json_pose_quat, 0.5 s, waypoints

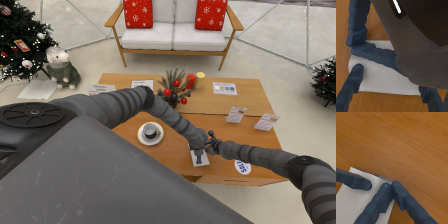R 494 22 517, 21 50 -84, 95 -32 5, 0. L 413 25 536, 10 -14 -99, -81 -59 0, 96. Camera 80 38 1415, 47 30 -83, 53 -85 0
{"right": {"position": [0.494, 0.022, 0.517], "rotation": [0.146, -0.776, -0.563, -0.243], "gripper": 0.000}, "left": {"position": [0.413, 0.025, 0.536], "rotation": [0.039, 0.887, -0.454, 0.076], "gripper": 0.096}}

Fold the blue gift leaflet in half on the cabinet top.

{"right": {"position": [0.493, 0.020, 0.514], "rotation": [0.144, -0.776, -0.565, -0.242]}, "left": {"position": [0.405, 0.037, 0.523], "rotation": [0.037, 0.898, -0.432, 0.077]}}
